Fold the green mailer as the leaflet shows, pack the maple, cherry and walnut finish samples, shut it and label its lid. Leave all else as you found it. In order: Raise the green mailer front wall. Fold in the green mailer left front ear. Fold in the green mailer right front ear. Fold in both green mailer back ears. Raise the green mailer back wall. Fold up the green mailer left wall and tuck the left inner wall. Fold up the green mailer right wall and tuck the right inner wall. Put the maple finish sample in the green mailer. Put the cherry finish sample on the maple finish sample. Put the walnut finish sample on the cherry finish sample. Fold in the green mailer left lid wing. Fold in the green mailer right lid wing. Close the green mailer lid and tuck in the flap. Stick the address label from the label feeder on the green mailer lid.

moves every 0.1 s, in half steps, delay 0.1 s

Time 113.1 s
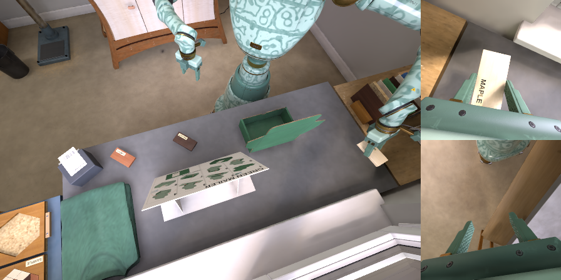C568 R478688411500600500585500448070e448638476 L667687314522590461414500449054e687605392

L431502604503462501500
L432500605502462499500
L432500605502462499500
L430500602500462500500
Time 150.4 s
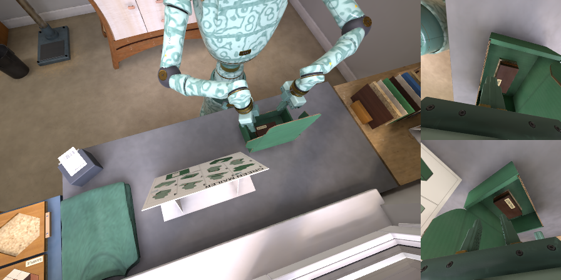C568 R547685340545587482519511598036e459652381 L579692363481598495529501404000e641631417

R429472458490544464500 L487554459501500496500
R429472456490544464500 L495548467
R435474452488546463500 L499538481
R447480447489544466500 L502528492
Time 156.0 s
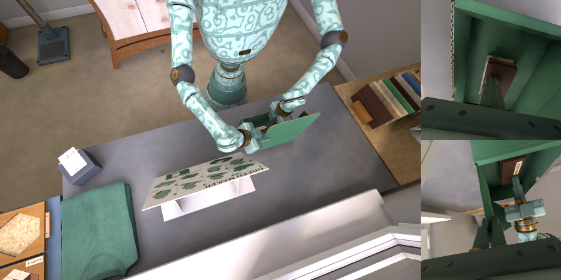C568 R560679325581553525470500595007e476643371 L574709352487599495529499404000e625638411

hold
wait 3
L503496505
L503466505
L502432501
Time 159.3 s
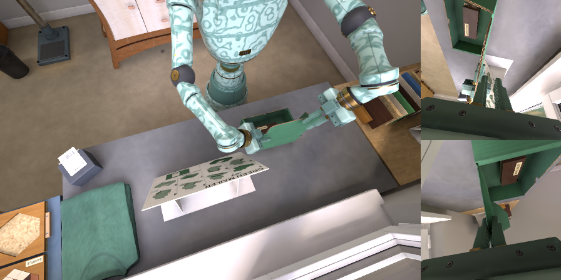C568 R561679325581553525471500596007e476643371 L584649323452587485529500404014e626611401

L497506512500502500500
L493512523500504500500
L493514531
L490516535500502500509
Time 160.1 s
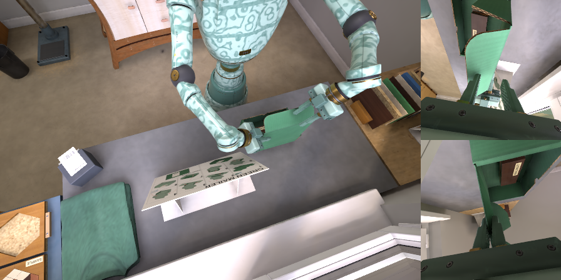C568 R561679325581552525470501595007e476643371 L581656333452586486527500404040e634618407

L497546510
L499538504
L499524502
hold
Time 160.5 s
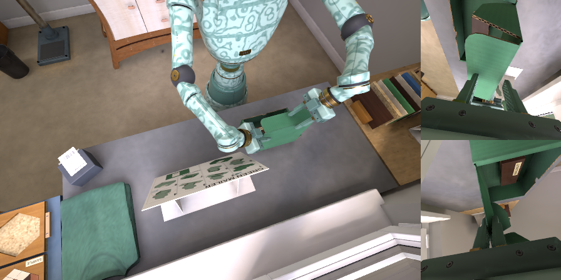C568 R561679325581552525470501595007e476643371 L581664334451586487527500404048e635622409

hold
hold
R499500504501504502500
R496500513501506502516
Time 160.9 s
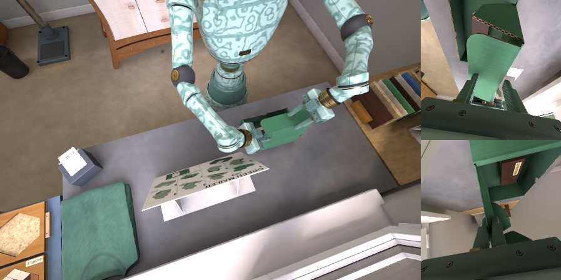C568 R561679325581552525470501595007e476643371 L581664335451586487527500404048e635623409

R495500517
R495500517502502501523 L498504499
R495500517500502500500
R491500516500502500522
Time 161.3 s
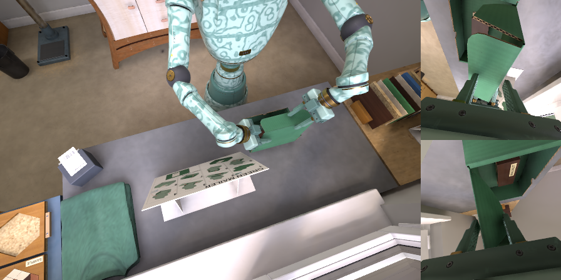C568 R560679329581553523473500596046e471645373 L581665335451586487527500404048e635623409

R473500507
R454500495
R435500487
R425500486
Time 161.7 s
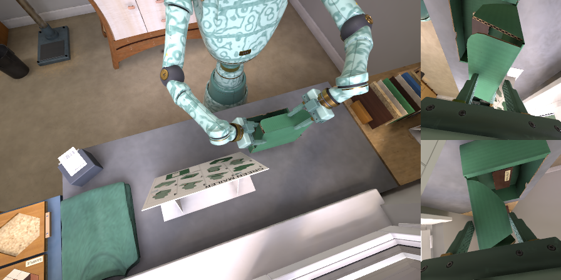C568 R552679329582553522473500596068e465646374 L581665335451586487527500404048e635623409

R434508504497500510500
R451518525493500523485
R476530533490500541500
R499542531487500550460
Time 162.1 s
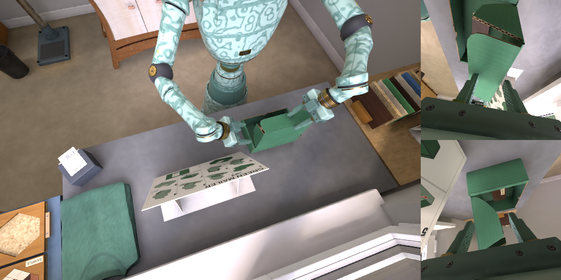C568 R539682331574564520474500597068e454645377 L581665335451586487527500404048e635623409

R513556527489500545460
R515568521492500533460
R513562512497500518460
R511550505498500506471
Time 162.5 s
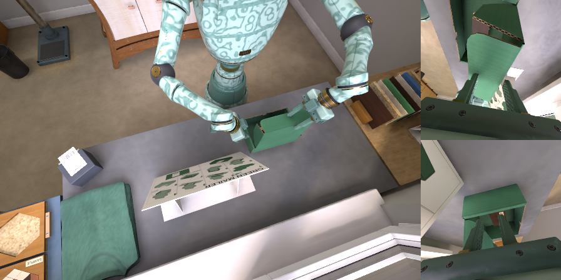C568 R542695337552584514474500596028e456644375 L581665335451586487527501404048e635623409

R510534503
R508524502
R504520501
R504518501
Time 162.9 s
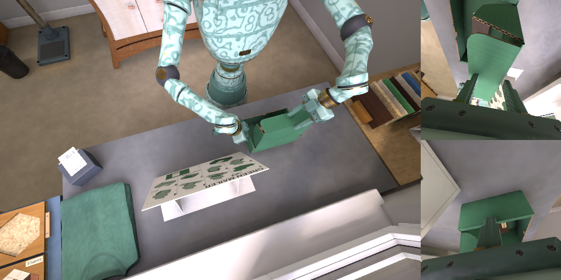C568 R543702337552585514474500596000e460647376 L581665335451586487527501404048e635623409

R502512501
hold
hold
L496512515
L492522535
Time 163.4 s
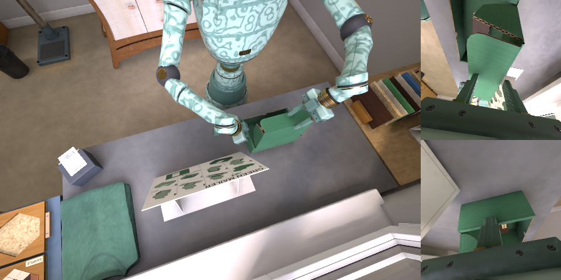C568 R544703337552584514474500596000e461647376 L581665335451586487527500404048e635623409

L490530543
L489536545
L489542545499500498500
L490548543497500497504
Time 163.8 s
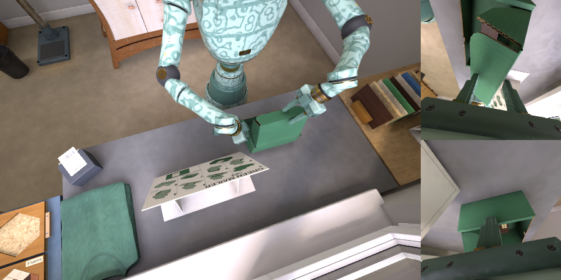C568 R544703337552584514474500596000e461648376 L578670344451586486527500404048e640627414

L491552537488500497500
L493556531481500494503
L497554526477500493500
L498550520471500492500
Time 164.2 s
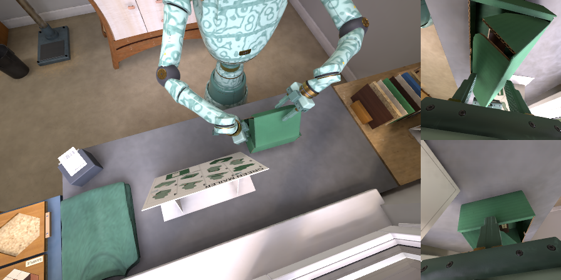C568 R544703337552584514474500596000e461648376 L576680353454586479527491404057e644635422

L498544514469500491500
L499538512469500491500
L500532508475500493500
L500528506485500496500
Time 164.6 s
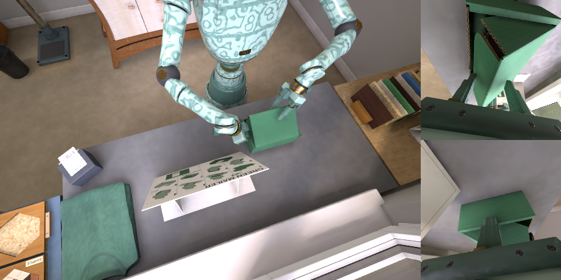C568 R544703337552584514474501596000e461648376 L575688357458583462525471408056e647643432

L499526502500500500500
L500524500513500504500
L501516498514500502500
L503508497
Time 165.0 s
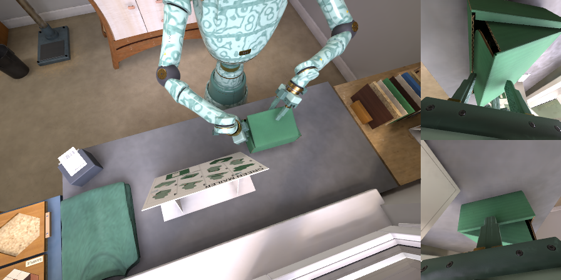C568 R544703337552584514474501597000e461648376 L574693358460581457525464410057e646646434

L503504497502498501500
hold
hold
L500506500516500503500
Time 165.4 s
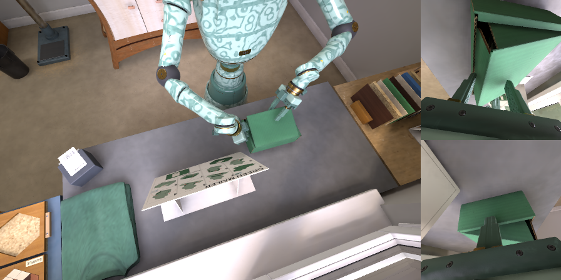C568 R544703337552584514474501596000e461648376 L574694358459582460525468409057e646645434

L498510506533500508507
L497514510545500511500
L497514510547500512510
L498512508538500511500
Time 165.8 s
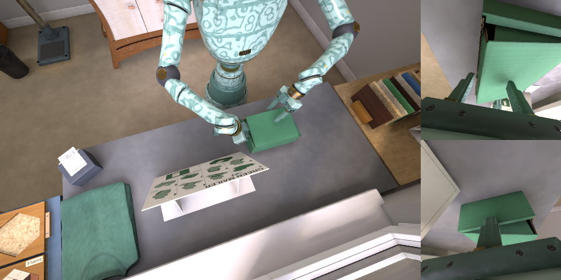C568 R544703337552584514474500596000e461648376 L574696360455586477527489404064e644643429

L498512506527500508503
L499514504517500505500
L500514500510500501500
R501512502
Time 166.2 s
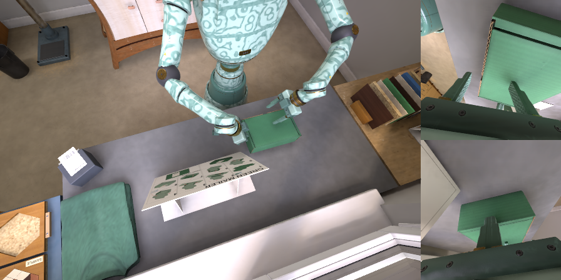C568 R544703337552584514474500596000e461648376 L573699361449586496526512404074e640642424

L500506500502500501500
hold
hold
R501488502 L500492500
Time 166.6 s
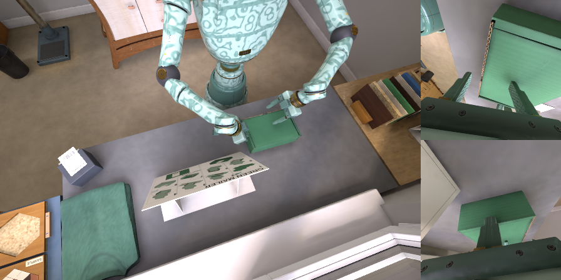C568 R544703337552584514474501597000e461648376 L573699361448586498527513404074e640642423

R501464502 L502476501
R502446501 L500464500
R499450502 L499466502
R499470502 L499478502
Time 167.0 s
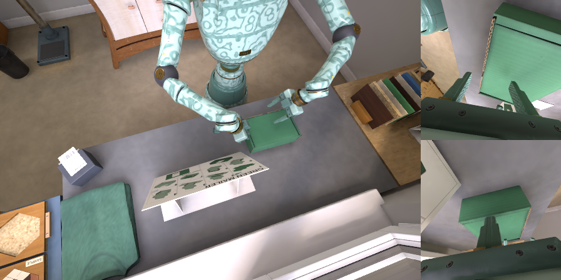C568 R544696337552585514474500597000e459645375 L574695361448586498527514405074e641640423

R500490500
L500500500
hold
hold
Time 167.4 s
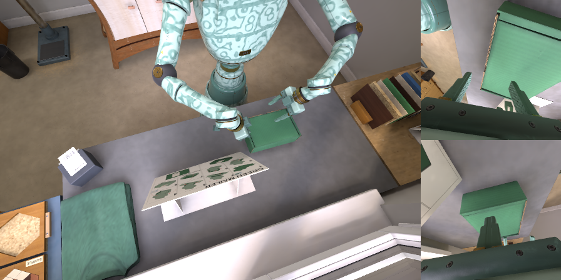C568 R544692337552585514474500597000e458643374 L574692361448586498527514405074e642638423

hold
R499498502
R499498504
hold
R499500502
hold
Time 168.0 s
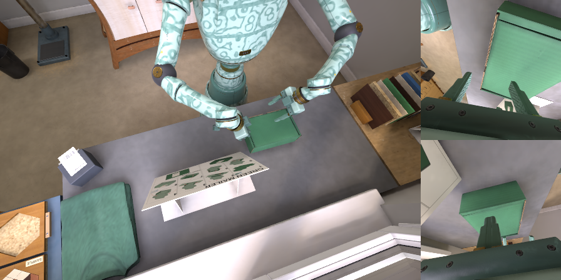C568 R544692338552585514474500596000e458643374 L574692361448586498527514405074e642638422

hold
B500498499
B501493497
B502485494
B503476491
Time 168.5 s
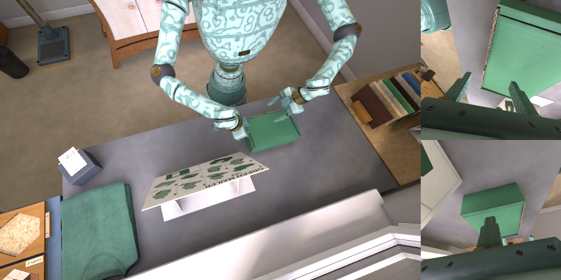C568 R542692337551585514474500597000e456643374 L572692361448586498526514404074e640638421

B504468489
B504462486
B504456483
B505450481
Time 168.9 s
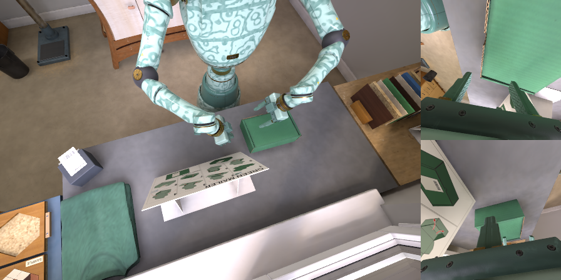C568 R522692331552585511478500598000e441643371 L553692353448586501522514403074e626638412

B506445480
B507441478
B507439477
B506438477
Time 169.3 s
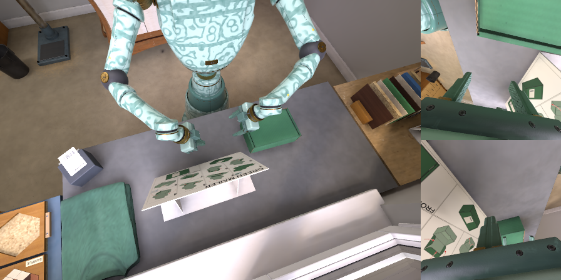C568 R490692322553585508485500599000e412643368 L522692342448586504516514402074e600638397

B506438477
B506439477
B506441478
B506444479
